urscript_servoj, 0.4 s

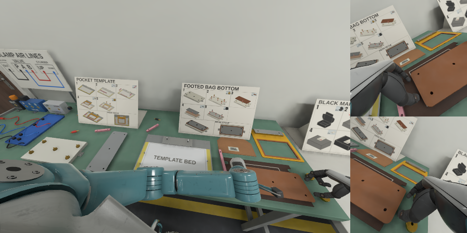R joints 39 48 -27 67 84 -59 -23, 552 -375 27, -8 30 -95, 94 33 2, 24, tips 15 19 124, 15 74 125, 6 43 75. L joints 38 -6 -65 90 -10 -90 90, 456 -103 27, 12 -28 -95, -94 -33 -2, 25, tips 15 -19 125, 15 -74 125, 6 -44 74. Torso joints 340. Base. Head 28 41. Camera 132 40 554, 67 36 -65, 47 -88 0
servoj([0.6882, 0.8358, -0.4641, 1.1749, 1.4665, -1.0334, -0.3943]) # right
rq_move(190) # right
set_thumb([0.015, 0.019, 0.124]) # right
set_index([0.015, 0.074, 0.125]) # right
set_middle([0.006, 0.043, 0.075]) # right
servoj([0.6703, -0.1025, -1.1298, 1.5669, -0.1762, -1.5678, 1.5670]) # left
rq_move(190) # left
set_thumb([0.015, -0.019, 0.125]) # left
set_index([0.015, -0.074, 0.125]) # left
set_middle([0.006, -0.044, 0.074]) # left
set_torso([0.340])
set_base([0.000, 0.000, 0.0000])
set_head([0.4876, 0.7083])

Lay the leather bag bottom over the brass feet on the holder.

servoj([0.6821, 0.8203, -0.4666, 1.1508, 1.4697, -1.0219, -0.4232]) # right
rq_move(188) # right
set_thumb([0.015, 0.019, 0.125]) # right
set_middle([0.006, 0.044, 0.075]) # right
servoj([0.7109, -0.0835, -1.1917, 1.5365, -0.1302, -1.5458, 1.6364]) # left
set_thumb([0.015, -0.019, 0.124]) # left
set_middle([0.006, -0.044, 0.073]) # left
set_base([0.000, 0.000, 0.0001])
